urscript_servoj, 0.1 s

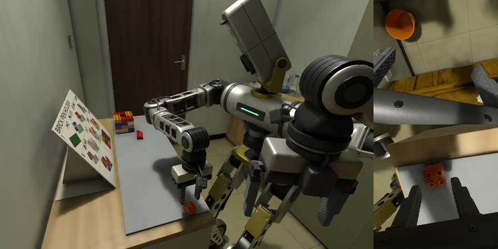R joints 79 9 -82 98 -100 97 7, 377 33 859, 0 0 -100, 99 -17 0, 43. L joints 129 59 -103 99 -66 107 -90, 400 300 1075, 0 0 -100, -75 66 0, 110. Torso joints 334. Base. Camera 677 380 1331, -55 -71 -43, -81 59 6
servoj([1.3874, 0.1634, -1.4390, 1.7042, -1.7377, 1.6974, 0.1173]) # right
rq_move(155) # right
servoj([2.2577, 1.0295, -1.8016, 1.7352, -1.1588, 1.8726, -1.5701]) # left
rq_move(0) # left
set_torso([0.334])
set_base([0.000, 0.000, 0.0000])

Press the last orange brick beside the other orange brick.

servoj([1.3809, 0.1506, -1.4450, 1.6915, -1.7486, 1.6862, 0.1174]) # right
